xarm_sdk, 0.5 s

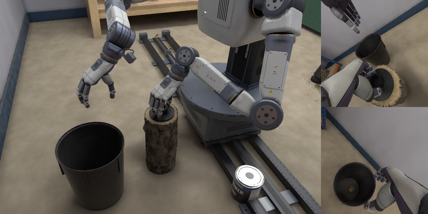R 628 19 422, 0 0 -100, 100 0 0, 75, tips 15 2 124, 21 92 126, 3 92 126, -12 92 122, -27 94 108. L 405 61 324, -7 -3 -100, -100 0 7, 38, tips 16 -21 124, 20 -75 125, 3 -73 125, -12 -67 122, -27 -86 110. Camera 828 732 941, -42 -67 -61, -85 52 1
right.set_servo_cartesian([627.5, 19.0, 421.7, -179.9, -0.1, 90.0])
right.set_gripper_position(663)
right.move_thumb(14.9, 2.0, 124.5)
right.move_index(21.2, 91.9, 125.7)
right.move_middle(3.4, 91.8, 125.6)
right.move_ring(-12.4, 92.2, 121.8)
right.move_little(-27.4, 93.5, 107.6)
left.set_servo_cartesian([404.5, 60.5, 323.8, 175.8, -1.5, -90.1])
left.set_gripper_position(334)
left.move_thumb(16.5, -21.2, 124.1)
left.move_index(19.8, -75.0, 125.2)
left.move_middle(3.4, -72.9, 125.4)
left.move_ring(-12.2, -67.0, 121.7)
left.move_little(-27.1, -85.6, 110.3)

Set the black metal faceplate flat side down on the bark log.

right.set_servo_cartesian([627.4, 19.1, 421.9, -179.9, -0.1, 90.0])
right.set_gripper_position(664)
right.move_thumb(14.9, 2.1, 124.5)
right.move_middle(3.5, 92.4, 125.5)
right.move_ring(-12.3, 91.4, 121.5)
right.move_little(-27.3, 93.5, 107.6)
left.set_servo_cartesian([403.5, 61.3, 319.6, 175.8, -1.4, -90.1])
left.set_gripper_position(204)
left.move_thumb(18.5, -64.3, 106.1)
left.move_index(19.7, -46.8, 116.4)
left.move_middle(4.6, -57.2, 120.1)
left.move_ring(-12.3, -67.0, 121.7)
left.move_little(-27.3, -86.8, 110.1)
